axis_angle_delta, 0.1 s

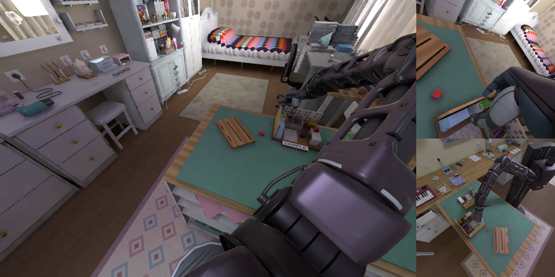R 297 -659 165, -3 2 -100, 90 -43 -3, 21, tips 12 16 105, 13 62 105, 5 37 62, -9 34 55, -18 33 50. Base. Head -38 46. Camera 102 -65 531, 55 -42 -72, -62 -79 -1

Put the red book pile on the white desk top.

position: 0.0 0.0 0.0; gripper: 1.9; thumb: 0.0 0.1 0.0; index: 0.0 -0.1 0.0; middle: 0.0 0.0 0.1; ring: 0.0 -0.1 0.0; little: 0.1 0.0 -0.1
base: 0.0 0.0 0.0
